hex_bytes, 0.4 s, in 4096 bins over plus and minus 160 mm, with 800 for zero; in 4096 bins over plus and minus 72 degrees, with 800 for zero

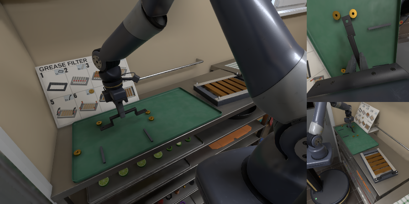R -165 331 471, 0 100 0, 52 0 -86, 13. Base. Camera 417, -5 52 85, 99 10 0

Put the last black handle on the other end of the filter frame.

C6086B7327F87F9669FFF800800800
